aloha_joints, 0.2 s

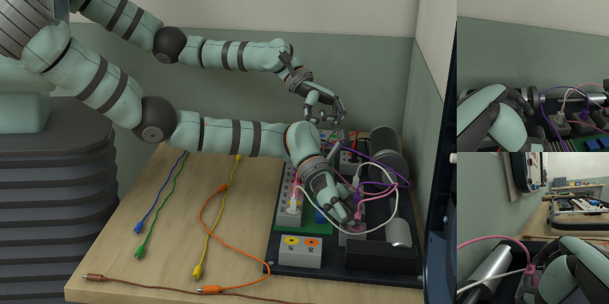R joints 49 -9 28 43 -57 -82 171, 626 -309 892, 69 -33 -64, -41 -91 2, 4, tips 15 27 91, 16 50 94, 5 37 53. L joints 55 13 -31 55 78 -50 47, 620 -41 981, -13 -76 -63, -99 11 7, 12, tips 14 -23 91, 14 -57 92, 5 -36 62. Torso joints 331. Base. Camera 282 -1313 1484, 9 91 -40, 100 -10 1
[0.961, 0.226, -0.546, 0.964, 1.363, -0.877, 0.818, 0.14, 0.014, -0.023, 0.091, 0.014, -0.057, 0.092, 0.005, -0.036, 0.062, 0.851, -0.150, 0.482, 0.757, -0.992, -1.431, 2.990, 0.05, 0.015, 0.027, 0.091, 0.016, 0.050, 0.094, 0.005, 0.037, 0.053, 0.331, 0.000, 0.000, 0.000]

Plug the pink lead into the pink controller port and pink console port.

[0.961, 0.228, -0.545, 0.966, 1.363, -0.878, 0.819, 0.14, 0.014, -0.022, 0.091, 0.014, -0.057, 0.092, 0.005, -0.036, 0.063, 0.855, -0.153, 0.483, 0.754, -0.996, -1.441, 3.004, 0.06, 0.015, 0.026, 0.091, 0.016, 0.051, 0.094, 0.005, 0.037, 0.053, 0.331, 0.000, 0.000, 0.000]
